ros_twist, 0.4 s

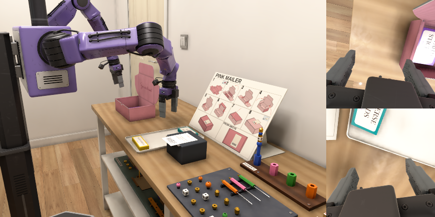R 535 -190 92, -1 0 -100, -91 -42 0, 92. L 501 320 142, 17 -1 -99, -8 -100 0, 94. Base. Camera -116 -1159 474, 51 80 -30, 84 -54 0

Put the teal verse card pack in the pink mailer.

right_twist: {linear: {x: 0.055, y: -0.102, z: -0.025}, angular: {x: 0.00, y: 0.00, z: -0.71}}
right_gripper: {position: 0.092}
left_twist: {linear: {x: 0.000, y: 0.000, z: 0.000}, angular: {x: 0.00, y: 0.00, z: 0.00}}
left_gripper: {position: 0.094}
cmd_vel: {linear: {x: 0.000, y: 0.000}, angular: {z: 0.000}}
